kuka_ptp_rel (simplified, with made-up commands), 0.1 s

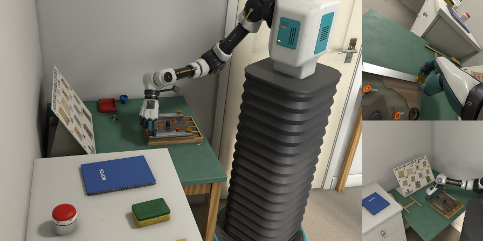R joints 4 33 91 57 -67 -45, 431 -354 62, -1 0 -100, 75 66 -1, 17, tips 13 32 123, 24 65 125, 6 63 124, -9 40 62, -21 39 56. Torso joints 452. Base. Camera 1473 763 978, -64 -59 -49, -70 71 6

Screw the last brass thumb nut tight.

PTP_REL {A1 -1.62, A2 -2.68, A3 2.07, A4 -10.09, A5 1.70, A6 12.22}
GRIP(1.6)
SET_ring({ring_x 0.0, ring_y -0.1, ring_z -1.5})
